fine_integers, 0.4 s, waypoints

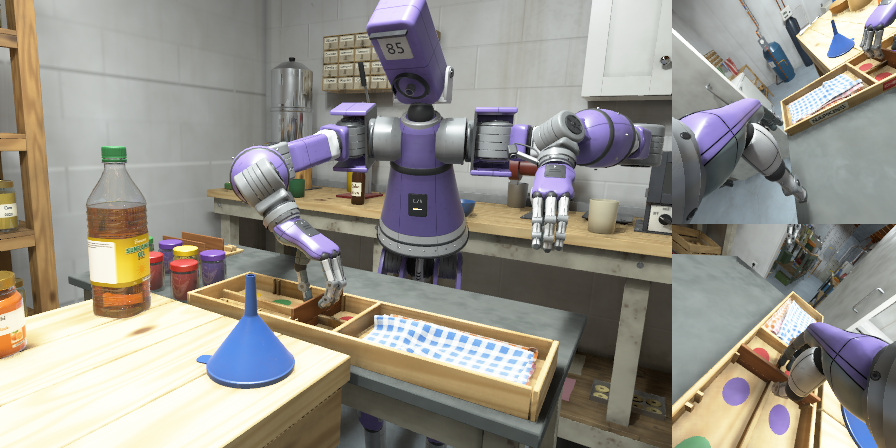R 633 -93 59, 1 5 -100, 20 98 5, 28, tips 15 25 124, 21 68 125, 4 68 125, -13 68 122. L 492 268 162, 9 -1 -100, -99 11 -9, 96, tips 15 12 123, 21 -106 124, 4 -106 125, -12 -107 121. Base. Camera 1385 151 333, -94 -27 -18, -28 96 3
63345,-9294,5950,3081,31220,812,2757,1475,2539,12443,2129,6804,12511,421,6787,12518,-1291,6817,12164,49245,26833,16244,-20507,22967,-965,9600,1533,1212,12303,2105,-10618,12403,406,-10630,12522,-1225,-10725,12141,0,0,0

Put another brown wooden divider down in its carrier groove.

61816,-11333,9597,4921,30991,496,2768,1471,2551,12443,2132,6796,12512,424,6827,12517,-1288,6825,12160,49289,26764,16203,-20600,22952,-871,9600,1524,1181,12316,2093,-10521,12419,411,-10651,12519,-1219,-10729,12142,22,-45,7
